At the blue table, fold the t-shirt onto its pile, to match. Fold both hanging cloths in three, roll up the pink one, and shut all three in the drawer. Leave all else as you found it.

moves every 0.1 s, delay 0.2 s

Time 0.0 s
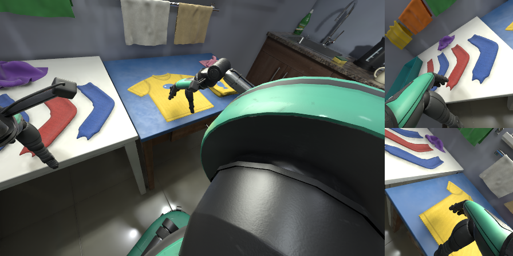C549 R508598363500600500419500558096t515488623i521606624m504606625r487607622l472604602e597565303 L429584292500600500581500442096t515512623i521394624m504394625r487393622l472396602e405546204 E445542

hold
R500497500 L500496500e502504500
R500489500e496503497 L501488500e507508499
R501480500501500501500e494501496 L501480500501500501500e512506498
R501473499e493496497 L501473499e515502498
R501472499e494490499 L501472499e515499499
R500475500e495487500 L501475500e515495498
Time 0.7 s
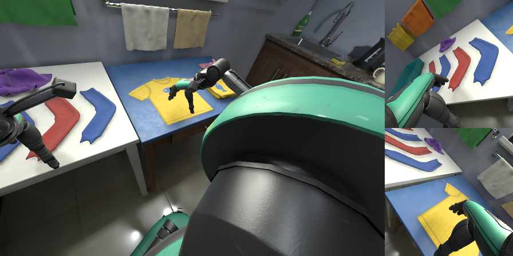C549 R506598365499600501418499558096t515488623i521606624m504606625r487607622l472604602e593571304 L427584293500600501581501442096t515512623i521394624m504394625r487393622l472396602e405553205 E445542

R500478500e497484500 L500478500e514491498
R500479500e497483500 L500479500e513491498
R500479499e497484500 L500479500e513491498
R500480500e496485500 L500480500e514492499
R500482500499500500500e496485499 L500482500e515494499
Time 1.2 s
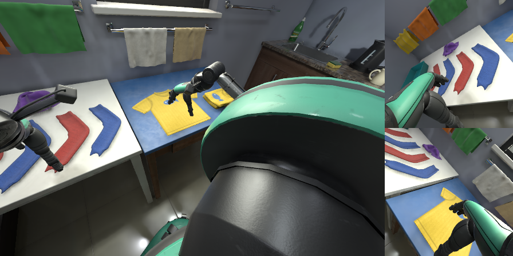C547 R500599368499600501418499557096t515488623i521606624m504606625r487607622l472604602e586578308 L422585296500600501582501442096t515512623i521394624m504394625r487393622l472396602e408564207 E445542

R500486500e496486498 L500486500500500499500e517497498
R500492500e496491496 Le517503499
R500498499500500499500e497498497 L500499500e513507500
hold
hold
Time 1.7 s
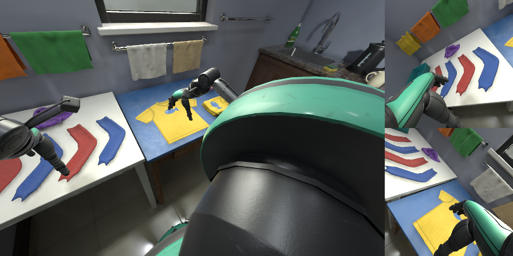C546 R496603371499600500418499557096t515488623i521606624m504606625r487607622l472604602e580582310 L418589299501600501582500442096t515512623i521394624m504394625r487393622l472396602e411573209 E445542

hold
L500498500500500500500
hold
B500497498
B499491496
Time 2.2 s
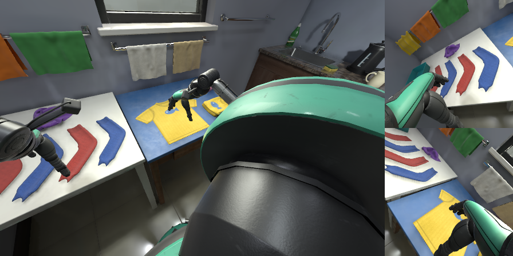C546 R496603371500600500418500557096t515488623i521606624m504606625r487607622l472604602e579583309 L418589299501600501582500442096t515512623i521394624m504394625r487393622l472396602e413574209 E445542

B498484492
B497478489
L503499502 B497473486
R501500501 B497467484
B496462481
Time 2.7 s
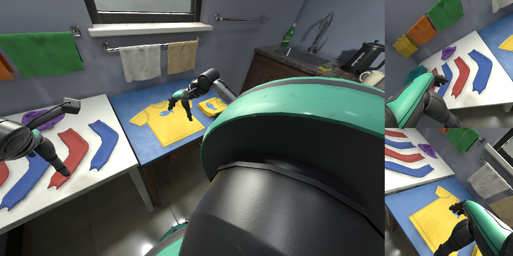C546 R496603371500600500418500557096t515488623i521606624m504606625r487607622l472604602e578583309 L418589299501600501582500442096t515512623i521394624m504394625r487393622l472396602e412574208 E445542

B495458478
B494454476
B494450475
B494446473
B493444472
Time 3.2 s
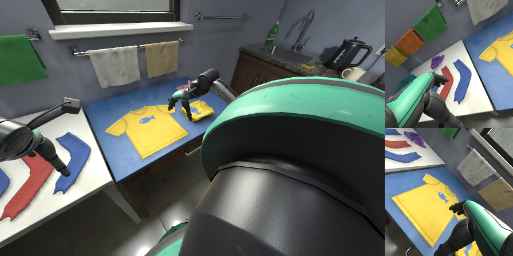C546 R496603371500600500418500557096t515488623i521606624m504606625r487607622l472604602e577582308 L418589299501600501582500442096t515512623i521394624m504394625r487393622l472396602e412574207 E445542

B493443471
B493442471
B493442470
B493442471
B493444472
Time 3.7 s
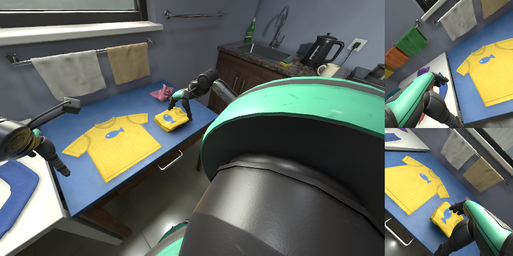C546 R496603371500600500418500557096t515488623i521606624m504606625r487607622l472604602e579582309 L418589299501600501582500442096t515512623i521394624m504394625r487393622l472396602e413574209 E445542

B493446473
B493449474
B494451475
B495455477
B496460480
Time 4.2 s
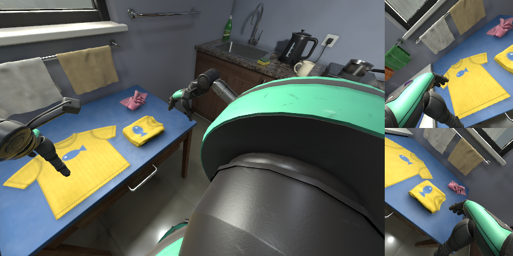C546 R496603371500600500418500557096t515488623i521606624m504606625r487607622l472604602e579582309 L418589299501600500582500442096t515512623i521394624m504394625r487393622l472396602e413574209 E445542

B496465483
B497470485
B498476488
B498483491
B498489494
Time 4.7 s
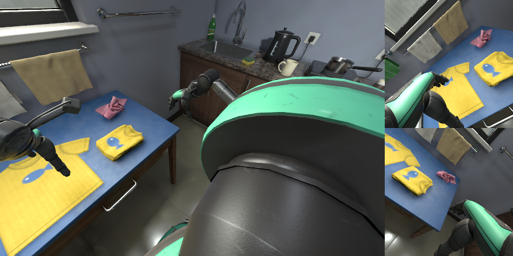C546 R496603371500600500418500557096t515488623i521606624m504606625r487607622l472604602e578582309 L418589299500600500582500442096t515512623i521394624m504394625r487393622l472396602e412574208 E445542

B499495497
hold
hold
hold
hold
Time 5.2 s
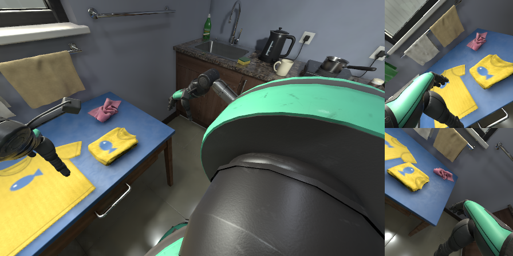C546 R496603371500600500418500557096t515488623i521606624m504606625r487607622l472604602e579583310 L418589299501600501582500442096t515512623i521394624m504394625r487393622l472396602e413574209 E445542

hold
E506499
E527495
E559490
E594484
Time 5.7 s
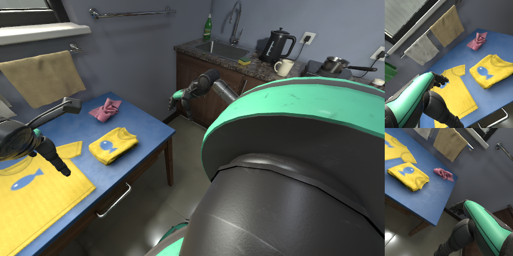C546 R496603371500600500418500557096t515488623i521606624m504606625r487607622l472604602e579582309 L418589299501600501582500442096t515512623i521394624m504394625r487393622l472396602e413574210 E445542

E623479
E640477
E641476
E627479
E598483
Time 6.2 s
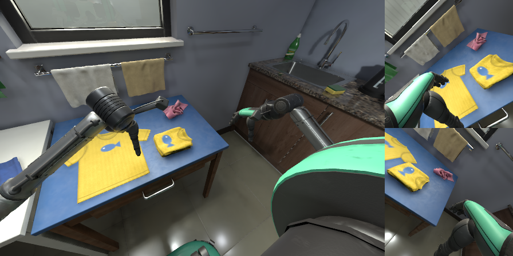C543 R569604353500600500458500591096t515488623i521606624m504606625r487607622l472604602e609584258 L465590331501600500541500409096t515512623i521394624m504394625r487393622l472396602e415575256 E476537

E561490
hold
hold
hold
hold
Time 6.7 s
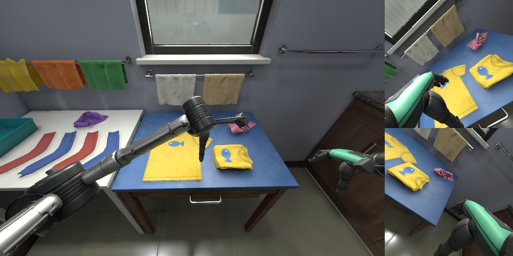C539 R613606315500600500499500600096t515488623i521606624m504606625r487607622l472604602e612585211 L509592337501600500501500400096t515512623i521394624m504394625r487393622l472396602e433577288 E500533

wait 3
B506504500
B515510501
B525516501
B531520501
B533521501
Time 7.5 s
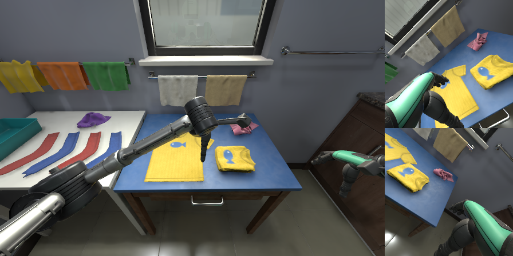C539 R613606315499600501499499600096t515488623i521606624m504606625r487607622l472604602e610585213 L510591337501600500500500400096t515512623i521394624m504394625r487393622l472396602e432577291 E500533

B530519501
B522514501
B512508501
hold
hold
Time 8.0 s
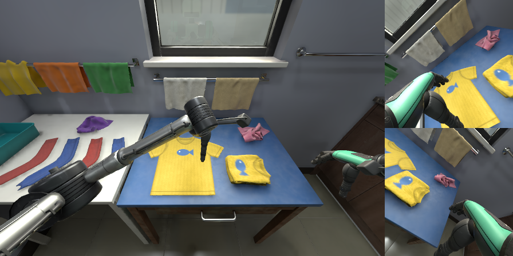C540 R614605314500600500499500600096t515488623i521606624m504606625r487607622l472604602e612585210 L510592336501600499500499400096t515512623i521394624m504394625r487393622l472396602e434576288 E500533

hold
hold
hold
hold
hold
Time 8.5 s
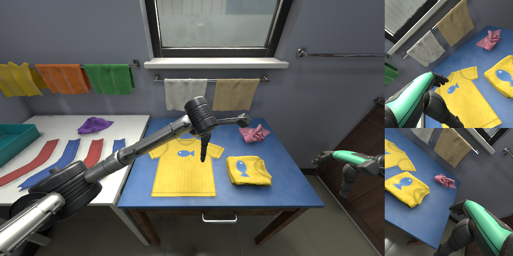C539 R614606314500600500499500600096t515488623i521606624m504606625r487607622l472604602e611585211 L510592337501600500500500400096t515512623i521394624m504394625r487393622l472396602e434577289 E500533

hold
R500503500e499505501 L500503500e503509498
R500511500e497514502 L500511501e508523496
R500520500499500500500e495524503 L500521500499500500500e511538495
R500526500e494529503 L500527501e512544494
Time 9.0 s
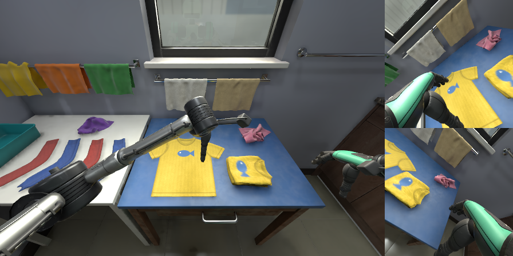C539 R614606314500600500499500600096t515488623i521606624m504606625r487607622l472604602e611585211 L510592337501600500500500400096t515512623i521394624m504394625r487393622l472396602e434578289 E500533

R500529501e494530503 L500529500e511544494
R500526500e494528502 L500526500e510540496
R500522500e496527502 L500523499e510537498
R499520500e496526503 L500520500e510535500
R499520500e496527503 L500520500e511535499
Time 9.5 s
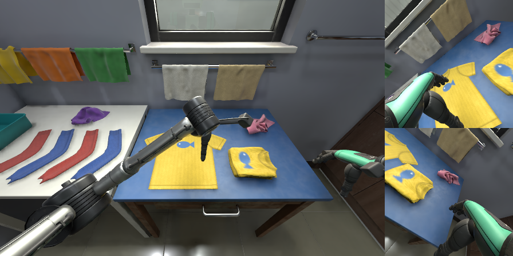C542 R614607309500600499499501600096t515488623i521606624m504606625r487607622l472604602e608587207 L510593332501600499500499400096t515512623i521394624m504394625r487393622l472396602e439586280 E500533

R500517500e496526503 L500517500e513535499
R500512499e498525505 L500511499e516533500
R500504499501500500500e499515504 L500502499501500500500e514521499
R500499500e499505502 Le508508498
hold
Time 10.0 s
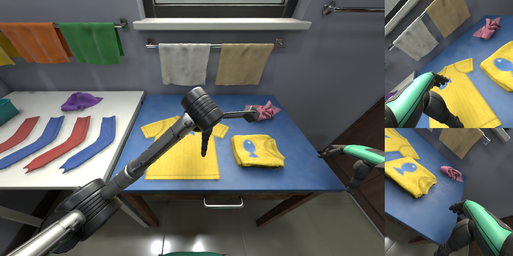C546 R614602303500600499499501600096t515488623i521606624m504606625r487607622l472604602e607586202 L510588325501600499500499400096t515512623i521394624m504394625r487393622l472396602e446589274 E500533

hold
hold
R498500500499499500500 L499502500m500501500r500501500
R484495500499495500500t500506501i500494501m500494500r500494500l500496502 L492501498500501500500t500494501i500506501m500506500r500506500l500504502e488499502
R469489500500491500500t500511501i500489501m500488500r500488500l500491504 L484501496500503500500t500489501i500511501m500512500r500512500l500509504e476497503
